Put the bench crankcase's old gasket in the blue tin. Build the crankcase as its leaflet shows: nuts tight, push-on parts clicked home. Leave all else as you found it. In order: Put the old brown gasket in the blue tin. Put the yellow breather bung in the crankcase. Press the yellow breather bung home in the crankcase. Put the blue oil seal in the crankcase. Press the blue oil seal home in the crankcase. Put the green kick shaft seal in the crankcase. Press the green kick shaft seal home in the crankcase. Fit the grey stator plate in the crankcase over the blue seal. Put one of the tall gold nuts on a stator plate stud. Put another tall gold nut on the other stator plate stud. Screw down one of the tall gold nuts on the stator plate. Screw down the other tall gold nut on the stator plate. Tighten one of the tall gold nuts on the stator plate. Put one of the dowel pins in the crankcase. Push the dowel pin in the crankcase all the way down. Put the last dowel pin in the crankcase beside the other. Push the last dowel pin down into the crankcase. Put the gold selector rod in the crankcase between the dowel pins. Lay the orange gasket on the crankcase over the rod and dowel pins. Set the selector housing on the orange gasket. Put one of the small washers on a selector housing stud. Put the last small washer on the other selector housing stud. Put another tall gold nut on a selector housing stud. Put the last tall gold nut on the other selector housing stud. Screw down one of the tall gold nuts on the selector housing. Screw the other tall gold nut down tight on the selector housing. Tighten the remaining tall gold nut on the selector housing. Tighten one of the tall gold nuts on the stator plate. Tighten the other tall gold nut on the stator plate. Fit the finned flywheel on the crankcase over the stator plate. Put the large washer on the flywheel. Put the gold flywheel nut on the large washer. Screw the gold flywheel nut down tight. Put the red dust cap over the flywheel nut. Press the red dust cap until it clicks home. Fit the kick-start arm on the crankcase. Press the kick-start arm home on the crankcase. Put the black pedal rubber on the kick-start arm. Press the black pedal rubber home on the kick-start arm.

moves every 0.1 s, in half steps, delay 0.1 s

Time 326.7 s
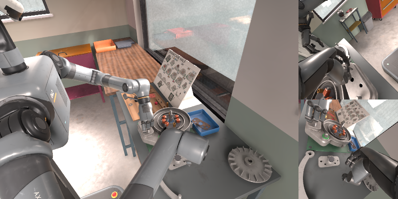C535 R531643347501600500535500594030t517524623i526570625m506570624r487541566e465591258 L486652396499600500478499597000t517458606i525439608m506455564r486457556e409610469

L499492503m500500501
L499488503r500500501
L498486501i500504498
L500488500
L500494500
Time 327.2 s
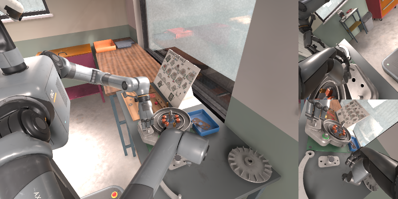C535 R531643347501600499535500594030t517524623i526570625m506570624r487541566e465591258 L486649396499600501477499597000t518456606i525442607m506455564r486457557e410609470

Lt499503502i500499502m500501506r500502505
Lt500501502i500503502m500501511r500503509
hold
Lt500507501i500501500
Lt500513501i501493500r500500502
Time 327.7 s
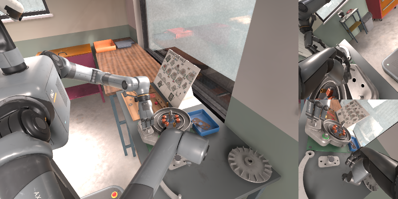C535 R531643347501600499535500594030t517524623i526570625m506570624r487541566e465591258 L486649396499600500478499597000t518459608i525444609m506456575r487460566e410609470

Lt500513501i501492500
Lt500508500
hold
hold
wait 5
L502504496
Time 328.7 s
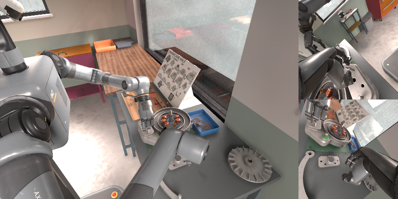C535 R531643347501600499535500594030t517524623i526570625m506570624r487541566e465591258 L486649396499600500478499597008t517471608i525436609m506456575r487460567e410609470

L505508492
L505512492
L502516496
L500516500
L498510501
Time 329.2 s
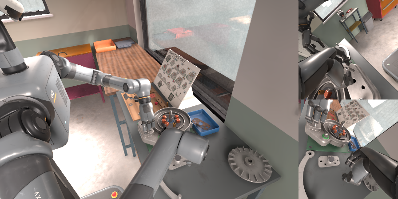C535 R532643347501600499535500594030t517524623i526570625m506570624r487541566e465591258 L486653395499600500478499597008t517471608i525436609m506456575r487460567e410610468

L500504500
L500502500
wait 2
Lt500497500i500502500
Lt500494500i500505500
Li500505500
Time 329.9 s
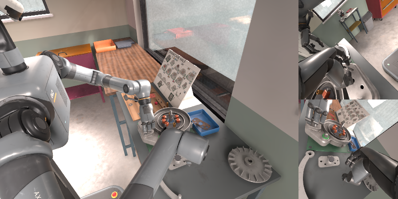C535 R531643347501600499535500594030t517524623i526570625m506570624r487541566e465591258 L486654395499600500478499597006t517470608i525437609m506456575r487460567e410610468

Li500505500
Li500506500
Lt500498500i500505500
Lt500498500i500501500
Lt500501499i500501499
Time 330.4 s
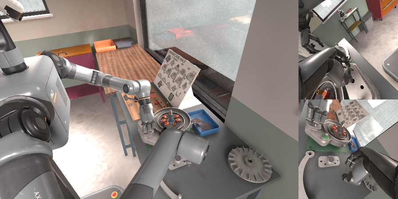C535 R531643347501600499535500594030t517524623i526570625m506570624r487541566e465591258 L486653395499600500478499597000t517465608i525445610m506456575r487460567e410610468

Lt500498498i500503498m500500499r500500499
Lt501496498i500506497m500500497r500500497
Lt501496498i500505497
Lt501498499i500503499m500500497r500500497
Lt500498499i500502499m500500497r500500497
Lm500500497
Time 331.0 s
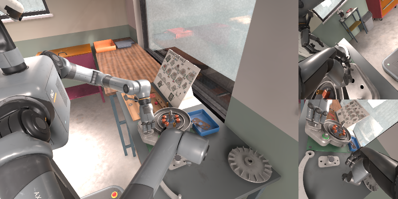C535 R531643347501600499535500594030t517524623i526570625m506570624r487541566e465591258 L486654395499600500478499597000t517465607i525446609m506456572r487460563e410610468

Lm500500497r500499498
hold
hold
L498498501
L497498502
L497496502
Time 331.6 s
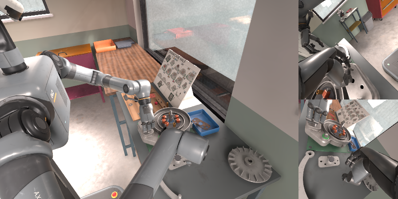C535 R532643347501600499535500594030t517524623i526570625m506570624r487541566e465591258 L486653395499600500478499597000t517465607i525446609m506456569r487459561e410610468

L494496501
L494496501
L496496500
L498494501
L500492500
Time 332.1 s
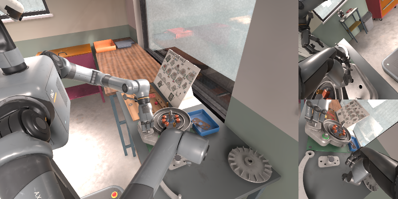C535 R532643347501600499535500594030t517524623i526570625m506570624r487541566e465591258 L485653395499600500478500597000t517465607i525446609m506456569r487459561e409610469

L500492500
L500492500t501497499i500503498m500500499r500500499
L498492501t501498499
L498494501
Li500502499m500500501r500500501
